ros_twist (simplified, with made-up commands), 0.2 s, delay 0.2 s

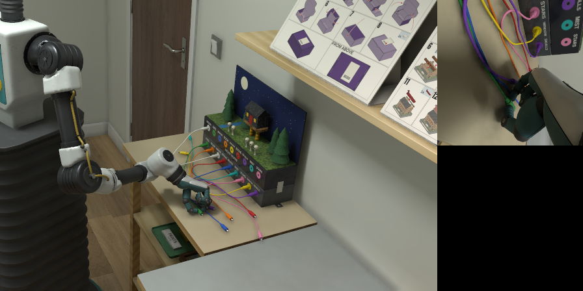R 296 -504 2, -25 -53 -81, 90 -43 0, 1, tips 18 34 106, 18 57 108, 6 43 65, -10 41 58, -21 40 53. Base. Camera -914 -1390 1067, 72 50 -47, 60 -79 8

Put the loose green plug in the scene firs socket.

twist: {linear: {x: 0.017, y: 0.126, z: 0.185}, angular: {x: 0.01, y: -0.01, z: 0.97}}
gripper: {position: 0.000}
thumb: {thumb_x: -0.001, thumb_y: -0.015, thumb_z: 0.008}
index: {index_x: -0.006, index_y: 0.016, index_z: 0.011}
middle: {middle_x: 0.000, middle_y: 0.006, middle_z: 0.006}
ring: {ring_x: -0.002, ring_y: 0.007, ring_z: -0.001}
little: {little_x: -0.002, little_y: 0.005, little_z: -0.003}
cmd_vel: {linear: {x: 0.000, y: 0.000}, angular: {z: 0.00}}
